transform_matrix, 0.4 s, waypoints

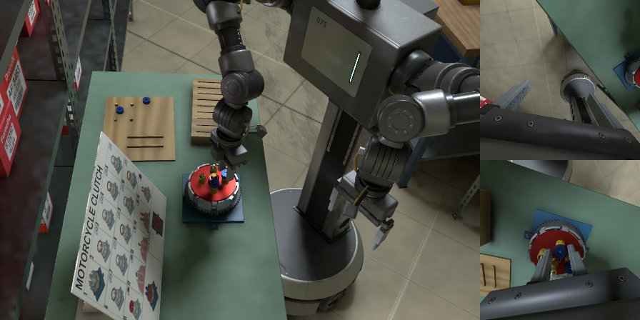R 485 14 121, 0 0 -100, 9 100 0, 31. L 448 390 293, 0 0 -100, 0 -100 0, 110. Camera 1080 665 1151, -47 -48 -74, -78 62 9
right matrix: -0.996 0.091 0.002 0.485 0.091 0.996 -0.002 0.014 -0.002 -0.002 -1.000 0.121; gripper: 0.031
left matrix: 1.000 0.001 0.000 0.448 0.001 -1.000 0.000 0.390 0.000 0.000 -1.000 0.293; gripper: 0.110

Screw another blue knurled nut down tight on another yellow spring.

right matrix: -0.739 0.674 -0.005 0.485 0.674 0.739 0.004 0.014 0.006 0.000 -1.000 0.121; gripper: 0.011
